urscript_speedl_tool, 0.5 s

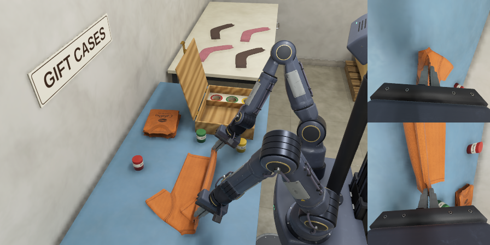R 104 1020 1118, -54 83 14, -80 -56 21, 4. L 8 1020 746, -53 83 14, -81 -55 21, 4. Base. Camera 1113, -3 61 79, 100 5 0

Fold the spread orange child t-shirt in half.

speedl(in_tool([-0.002, -0.101, 0.017, -0.01, 0.01, 0.00]), a=5) # right
rq_move(253) # right
speedl(in_tool([-0.001, -0.101, 0.019, -0.03, -0.01, 0.00]), a=5) # left
rq_move(253) # left
set_base([0.000, 0.000, 0.000])
